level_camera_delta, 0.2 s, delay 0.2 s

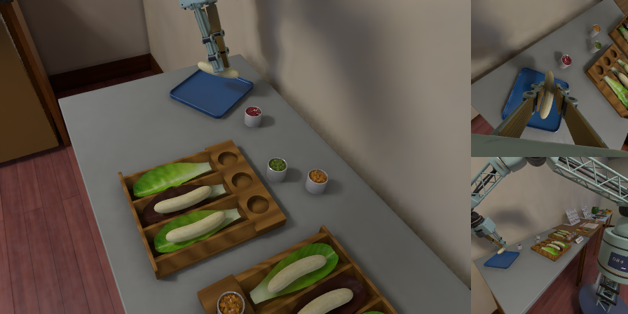R -22 573 917, 29 89 -35, -38 -23 -90, 28. Base. Camera 689, 3 73 69, 100 -4 0

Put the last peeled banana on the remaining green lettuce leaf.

R475498404499474501499 B500500500
